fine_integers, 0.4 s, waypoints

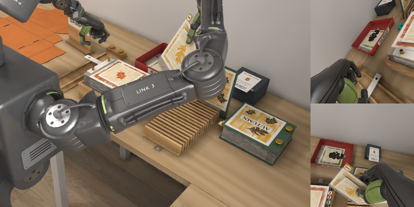R 550 -223 1068, -25 38 -89, 87 -31 -38, 1, tips 15 38 125, 23 55 125, 6 54 125, -10 42 56, -22 42 51. L 557 194 886, 0 0 -100, -89 46 0, 18, tips 17 -23 107, 17 -70 107, 6 -44 74, -10 -40 66, -21 -40 59. Base. Camera -381 -716 1632, 66 43 -62, 59 -80 7
55043,-22343,106827,-22267,-14739,2,149,1491,3754,12460,2326,5453,12541,577,5352,12518,-1039,4225,5606,-2190,4170,5089,55671,19352,88596,16285,-26838,7,1839,1703,-2336,10666,1692,-6987,10736,582,-4363,7411,-998,-4049,6590,-2122,-3955,5904,0,0,0

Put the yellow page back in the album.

52088,-15814,107923,-21205,-9022,42,0,1603,5340,11921,2184,4734,12273,558,4499,12115,-1061,4246,5587,-2118,4091,5167,57393,20233,84337,21592,-22895,86,1842,1764,-2284,10674,1688,-6975,10737,582,-4371,7428,-1002,-4052,6608,-2090,-3957,5904,13,2,0
